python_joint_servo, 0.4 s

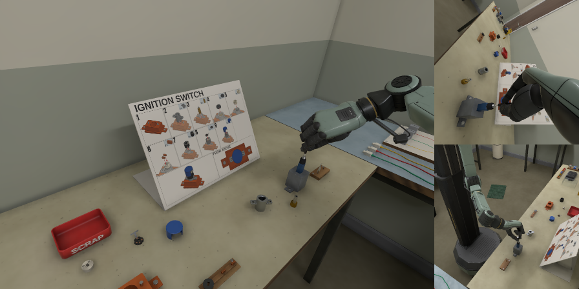R joints 36 10 85 52 -83 -117, 584 -152 153, 51 -5 -86, 32 94 14, 0, tips 20 44 148, 22 66 150, 8 52 84, -13 50 75. Torso joints 834. Base. Camera 320 458 508, 63 -58 -52, -65 -76 7
arm.servo_j([0.627, 0.169, 1.479, 0.903, -1.443, -2.035])
arm.gripper.move(0.000)
arm.move_thumb(0.020, 0.044, 0.148)
arm.move_index(0.022, 0.066, 0.150)
arm.move_middle(0.008, 0.052, 0.084)
arm.move_ring(-0.013, 0.050, 0.075)
torso.move(0.834)
base.move(0.000, 0.000, 0.000)

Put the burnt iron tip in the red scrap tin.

arm.servo_j([0.628, 0.170, 1.486, 0.903, -1.452, -2.034])
arm.move_thumb(0.020, 0.046, 0.147)
arm.move_index(0.022, 0.064, 0.149)
arm.move_middle(0.008, 0.052, 0.083)
